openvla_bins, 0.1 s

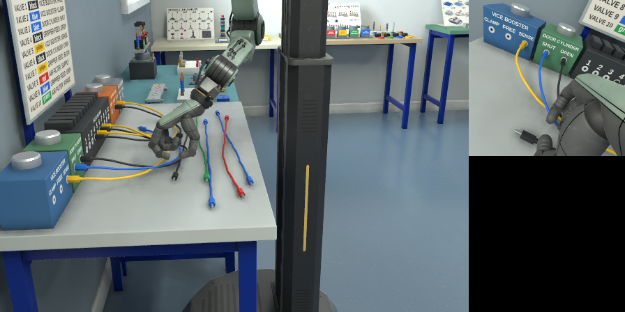R -156 11 1313, 1 100 9, -100 0 3, 10, tips 22 35 129, 23 77 131, 8 52 90, -13 48 79. Base. Camera 1357, -1 -94 -35

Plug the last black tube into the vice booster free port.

128 137 127 128 128 128 23 128 128 128 128 128 128 128 128 128 128 128 128 128 128 128
